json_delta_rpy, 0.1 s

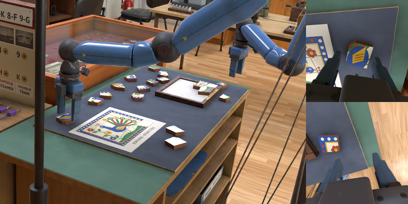R 474 -321 75, 0 0 -100, 17 -99 0, 61. L 569 536 39, 0 0 -100, 100 8 0, 64. Base. Camera -601 1404 687, 62 -69 -37, -71 -70 10

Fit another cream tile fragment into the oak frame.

{"left": {"position": {"x": -0.2, "y": 0.3, "z": -2.0}}}
